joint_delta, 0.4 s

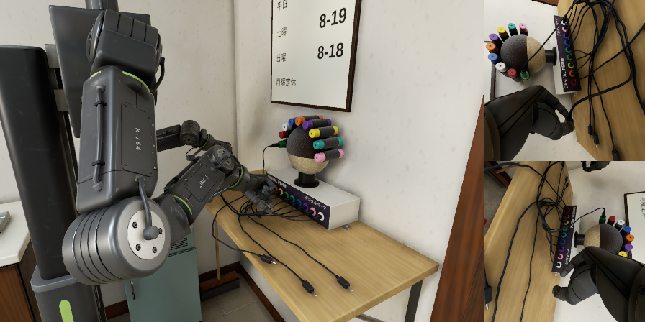R joints -18 40 -31 136 -18 -58 -5, 386 -172 125, 50 -45 -74, 67 74 0, 10, tips 13 24 104, 13 55 105, 5 37 62, -8 34 56, -18 33 50. L joints -11 31 -22 130 -10 -61 -16, 445 233 129, 46 51 -73, -74 67 0, 2, tips 13 -29 104, 14 -50 105, 6 -38 53, -8 -35 47, -18 -35 43. Torso joints 881. Base. Camera 43 -704 444, 43 86 -29, 89 -45 -2

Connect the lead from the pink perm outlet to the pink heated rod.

R417381520420301468628499t500500500i500500500m500500500l500500500 L596545417531641505402498t502490497i501510497m500500500r499499500l500501501 B500500500
